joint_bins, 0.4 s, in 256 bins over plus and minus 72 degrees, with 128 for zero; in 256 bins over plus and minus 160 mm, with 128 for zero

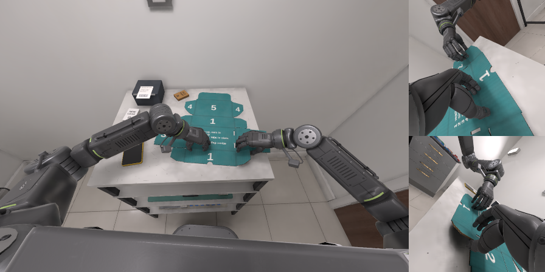R joints 18 53 -30 118 94 -57 -47, 408 -127 879, 6 33 -94, 18 92 34, 29, tips 13 18 104, 18 59 105, 3 60 105, -10 60 102, -23 62 92. L joints 46 41 -60 117 70 -66 -22, 418 43 866, 8 0 -100, -11 99 -1, 38, tips 13 -10 105, 17 -62 106, 3 -60 105, -10 -60 102, -23 -62 92. Torso joints 697. Base. Camera 121 2 1358, 59 3 -81, 6 -100 0

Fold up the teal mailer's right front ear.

138 115 118 131 111 126 147 88 128 128 128 128 128 128 128 128 128 128 128 128 128 128 128 128 128 128 128 128 128 128 71 127 122 128 129 129 128 128 128 128 128 128 128 128 128 128 128 128 128 128
